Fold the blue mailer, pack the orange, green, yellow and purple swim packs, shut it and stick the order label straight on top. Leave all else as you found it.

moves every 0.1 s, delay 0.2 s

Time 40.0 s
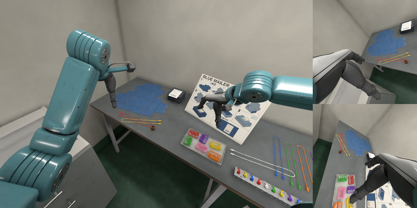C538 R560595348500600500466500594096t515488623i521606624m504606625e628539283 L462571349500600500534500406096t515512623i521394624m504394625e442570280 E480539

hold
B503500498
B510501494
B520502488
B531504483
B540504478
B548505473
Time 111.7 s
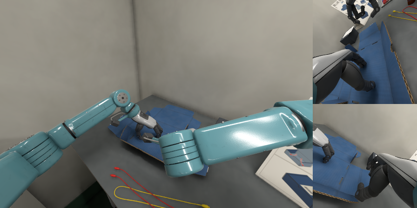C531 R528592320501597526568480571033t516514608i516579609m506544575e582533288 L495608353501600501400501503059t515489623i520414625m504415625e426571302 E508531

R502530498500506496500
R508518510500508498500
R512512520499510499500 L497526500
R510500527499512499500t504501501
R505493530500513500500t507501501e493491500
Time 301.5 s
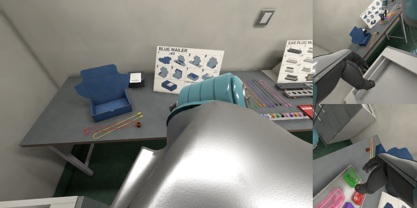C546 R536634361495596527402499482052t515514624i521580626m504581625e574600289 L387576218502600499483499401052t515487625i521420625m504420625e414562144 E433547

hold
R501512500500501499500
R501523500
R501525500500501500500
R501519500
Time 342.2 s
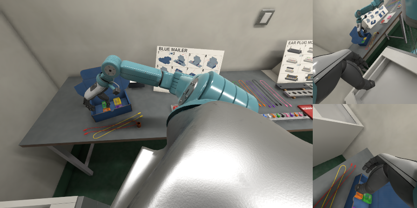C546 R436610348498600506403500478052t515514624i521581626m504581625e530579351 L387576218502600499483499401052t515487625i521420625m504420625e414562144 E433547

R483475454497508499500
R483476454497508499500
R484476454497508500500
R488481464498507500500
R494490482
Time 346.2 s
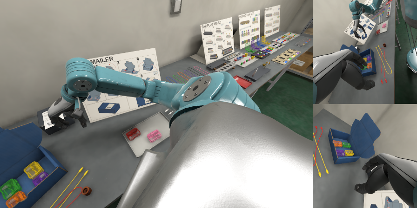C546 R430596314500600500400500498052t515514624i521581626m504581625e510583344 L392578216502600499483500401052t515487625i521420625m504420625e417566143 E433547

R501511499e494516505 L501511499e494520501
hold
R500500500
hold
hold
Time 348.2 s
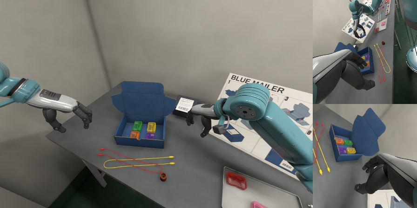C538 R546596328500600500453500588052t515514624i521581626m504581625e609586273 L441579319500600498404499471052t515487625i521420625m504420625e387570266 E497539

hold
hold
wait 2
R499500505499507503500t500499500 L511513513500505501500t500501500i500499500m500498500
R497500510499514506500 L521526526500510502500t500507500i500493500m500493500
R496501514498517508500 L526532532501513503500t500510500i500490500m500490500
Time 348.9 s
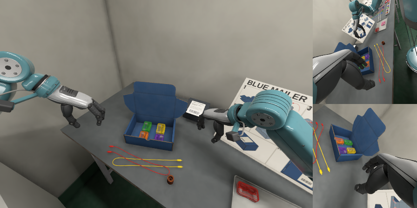C538 R552596325500600500459500591052t515514624i521581626m504581625e612586267 L446579323500600498403499477052t515487625i521420625m504420625e389570273 E500538

R496501513498517508500 L526531531501513503500
R495500512499517508500 L525532530501512502500
R496500512499517508500 L524533529501511502500
R496499513500517508500 L520536525502510502500
R496498513500517507500 L516538520502508502500
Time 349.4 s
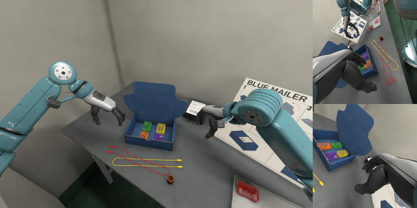C538 R549596331487599499486499599053t515513624i521581626m504581625e606589269 L458594337496600498400496497071t515496625i521410625m504410625e405573285 E500538

R497497513501517506500 L510539513501505501500
R497496513502517506500 L506538508501503500500
R497496513502518507500 L502534503
R497496513502518507500 L501528501
R497496513502517506500 L500522501
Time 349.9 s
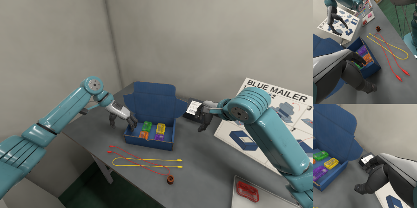C538 R547595338474597506517499599053t515513624i521581626m504581625e600592272 L466614346493600500401493510072t515497625i521410625m504410625e417577289 E500538

R496496513502517505500 L500517500
R495498515502516505500 L500509500
R494500518502515505500
R492505522502512504500
R491508524502509503500
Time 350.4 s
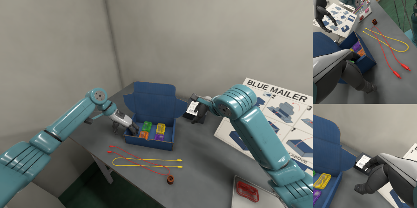C538 R545593346467593518547499588053t515513624i521581626m504581625e591594276 L466624347493600501401493510072t515497625i521410625m504410625e418581288 E500538

R494506517501505502500 Lm501499500
hold
hold
hold
hold
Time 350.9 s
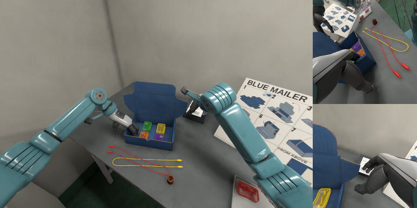C538 R542595355466591524559500581053t515513624i521581626m504581625e584594279 L466624347494600501401493510072t515497625i521410625m504409625e418581288 E500538

hold
hold
Lm499500500
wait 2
L500502500
L500505500
L499507500
L499510500i500499500
L499513500m500499501
L499515500
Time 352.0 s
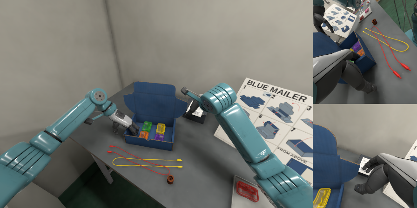C538 R542595355466591525558500581053t515513624i521581626m504581625e585594280 L466625347494600501401494510072t515497624i521410625m504410625e418581288 E500538

L499518500
L499519499499500504500i500498500m500498501
L498520499i500497500
L498521499m500496501
hold
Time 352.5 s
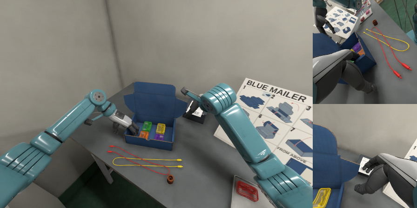C538 R542595356466591525558500581053t515513624i521581626m504581625e585594280 L466625348498600501401498511071t515497624i521411625m504411625e419581288 E500538

Li499496501m499496502
Lm499495502
Li499495501
L499521499i499495500
R498501502 Li499494500
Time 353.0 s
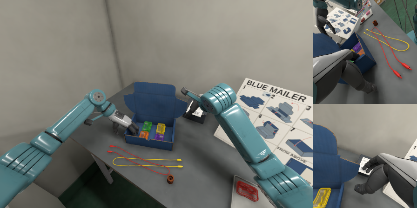C538 R542595355466591525558500581053t515513624i521581626m504581625e585594280 L466625348499600501401499511071t515497624i521411626m504411625e419582288 E500538

R488501503 L499522499m499494501
R477501502500501500500 Li499494499
R474501498e485500506
R478502493501500500500e490501502 L500522499i499494499
R484502487501499500500
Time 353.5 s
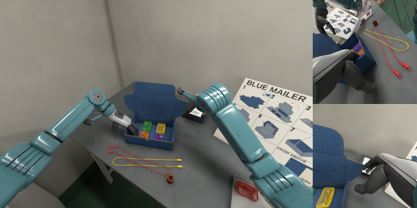C538 R539594356466591525559500581053t515513624i521581626m504581625e581594281 L466625348499600501401499511071t515497624i521411626m504410625e419581289 E500538

R485503483502498501500 Li499494500m499494502
R486505482503496500500m501498500
R486506483505495500500m501497499 Li499493500m499493502
R484506487507493500500m501496499
R482505493508491501500m501495499
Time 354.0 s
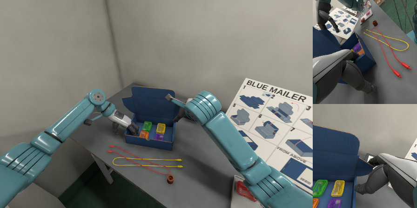C538 R528595348465590528557497582055t515513624i521582626m504584626e578597279 L466625348499600501401499511072t515497624i521410625m504410625e419582288 E500538

R481504502509490501500i500494499m500497500 Li499492499
R482503510510489501500i501493499m500500501
R485502518510489501500i501493499 Lm499492502
R489502522509490502500i502495500m500502500 Li500494499
R493502524508492502500e507496503 L499522498i500495499
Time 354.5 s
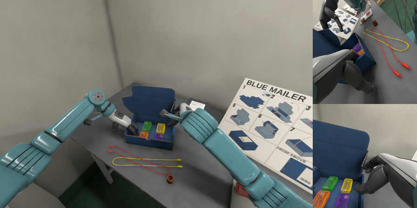C538 R520597346460584536545484588053t515513624i520582625m505579625e580601274 L466625348499600501401499511073t515497624i521408625m504409625e418582288 E500538

R496502523506495501500 Li500496499
R498502516i501501501
Ri501503501 Li501498500m500493503
R500501503i500504501 L498522498i501500500
Ri500505500 L498523498i501501501
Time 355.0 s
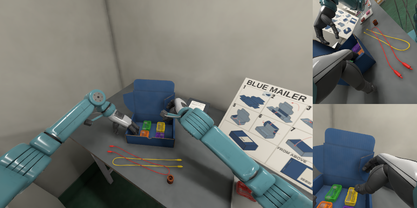C538 R516596355455579541535474590051t515513624i521576625m505581625e582599275 L466625348499600502401499511075t515497624i520405625m504409624e418582288 E500538

Ri500505500 Li501502501
R499500503500497500500i500506500 Li500503501
R496497502500493500500 Lm499492504
R495496503499492500500i500505500 Li500504501
R494498506499495500500 Li501505501
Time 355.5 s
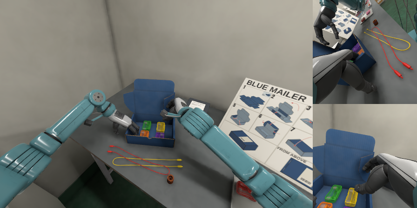C538 R516596355454579541534474590053t515513624i521579625m505581625e583599275 L467625348500600502401500510074t515497624i521405625m505410624e418582288 E500538

R495500510 Li501505500
R496502511 Lm498490503
R497503511 Li500505500m498489503
R497503511 Li500505500
R498503509i501500500 Lm498488503
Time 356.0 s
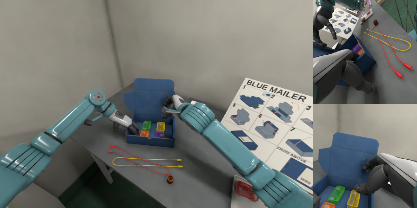C538 R514594357451579537528474593054t515513624i521583625m504581625e582597278 L467625348500600502401500510072t515497624i521408625m505411625e418582288 E500538

Ri500498500
Rm500501501 Lm498487503
Li500504501
Ri500499500m500502501
R499502500t500497500i500502500m500505500 Lt501498500i500507501m499497503
R500497482499499500500t500492500i500508500m500512500 L497521498498500507500t501492500i500506500m500504501
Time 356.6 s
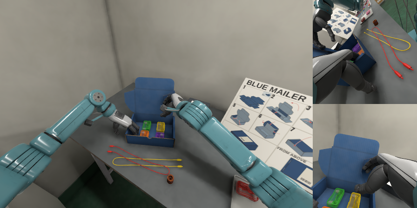C538 R513595360451579537528474592053t515513624i521582625m504580626e581596279 L467625348500600503401500511072t515497624i521409625m504411625e418582288 E500538

R501492464500498500500t500491500i500509500m500515499e512506489 L496519498t500495500i500505500m500505500
R502490458500497499500t500493500i500508500e515504489 L495517498499500506500t500496500i500505500m500505500
R502492462499495497500i500505500m500502500 L495514498t500496500i500506501m500505501
R503495473499492495500i500503500m500497500 L495511498499500505500i500507501
R505499484500488494500i499500500 L495508498
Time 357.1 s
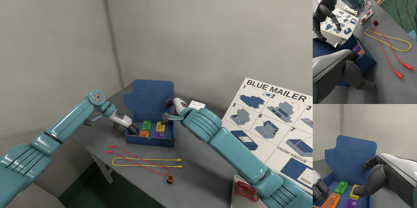C538 R513591345451579536525473593074t515504624i521590625m504595625e585598275 L467625347500600502401500511064t515491624i521411625m504413625e418582288 E500538

R505502493500485493500i500499500 L495504498499499504500i500505500
R505504498500484492500m500499500 L495498499m501505500
R505505501500483492500 L497487499500498503500i500504500m501505500
R506505502500482492500 L499475499500498503500t500497500i500501500m500501500
R506506502500482491500 L500465498499496503500t500489499i500506500m500502500
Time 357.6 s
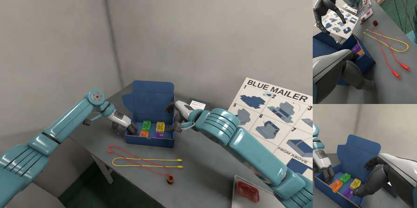C538 R516591338454585525499472596074t515503624i521591625m504591625e595595273 L466624346498600501400498510056t515488625i521416625m504417625e417582287 E500538

R505506503501483491500 L499461499499494503500t499500500i500502500m500501500
R505506503501483492500 L497464500498491502500t500503500
R506506502500482492500 L496471501498488501500
R505506502500482491500 L495481502498485500500
R505506502501483491500 L493489503498483499500t500501500
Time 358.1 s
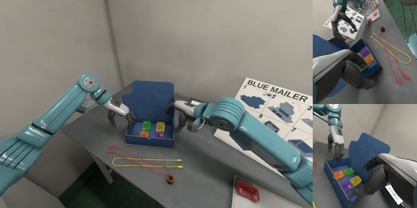C538 R519594339462592512464473590073t515503624i521591625m504591625e603587275 L465606346494600499400494498052t515486624i521419625m504419625e414576289 E500538

R505506502501483492500 L492494503497482497500
R505506502500482492500 L492497503498482497500
R505506502500482491500 L492498504498481497500
R504506501500483491500 L491499504498481497500
R504506501501483491500 L491498504498481497500
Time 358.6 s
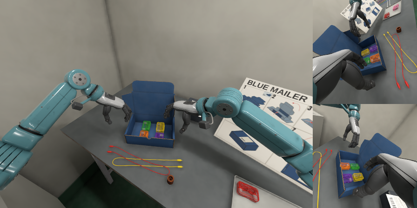C538 R522597339474597502434481573073t515503624i521591625m504591625e605580279 L461601347498600494405496468053t515487624i521419625m504419625e410576286 E500538

R505506501501482491500 L492498503498481497500
R505506502500482491500 L492498504498481498500
R504506502500483491500 L491498504498481498500
R504507501501483492500 L491498503498481497500
R504509500501484492500 L491498503498481497500
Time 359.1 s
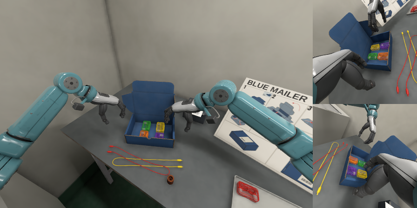C538 R525600340491600497412493548073t515503624i521591625m504591625e602575284 L457599349505599490422498437053t515487624i521419625m504419625e405578282 E500538

R504513501501485492500 L492498504498481497500
R503519501500487493500 L492498504498481497500
R502527501500491495500 L493498504499481497500
R502533500500495497500 L493498505499481497500
R501534500500497499500 L495497506499481496500e496500497
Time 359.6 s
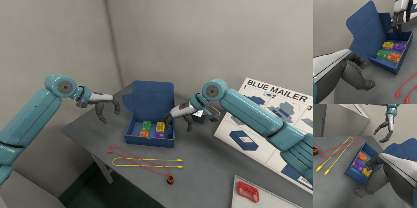C538 R528607340504600498403505523073t515503624i521591625m504591625e597573288 L453598351514598490449499414053t515487624i521419625m504419625e402580279 E500538

R500531500 L497496508499481496500
R500525500 L499495509499482495500
R500519499 L501495510500482494500
R500511500 L501495511500481494500
R500504500 L502495511500481494500
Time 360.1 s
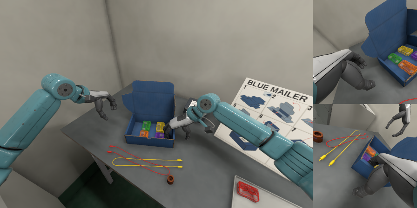C538 R528622340506600498402507519073t515503624i521591625m504591625e595579286 L452596355524597494477500403053t515487624i521419625m504419625e401580277 E500538

L502495512500482494500
R501502500500500499500 L503496512501482495500
L504498513501483495500
Rm500501501 L507500515500484495500
Ri500499500 L510505519500487496500
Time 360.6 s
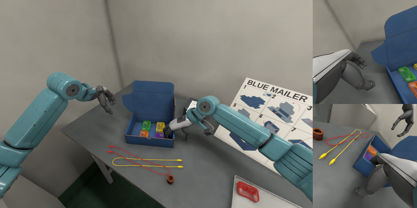C538 R528624340506600498402506519073t515503624i521591625m504590625e595580285 L453593362535594506514501401053t515487624i521419625m504419625e405582279 E500538

L513508521500490497500
R500502500 L510507514
L504503506501498500500
hold
L500500500500500500500
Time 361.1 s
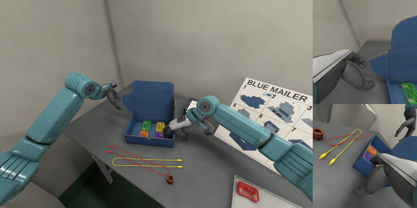C538 R528624340506600498402506519073t515503624i521590625m504590625e595580285 L458595370539591512531499405053t515487624i521419625m504419625e413584284 E500538

hold
Rm500502501
R501503500
R501506500
R501509500
R501512500m499503501
R501514499
R502516499i500501500
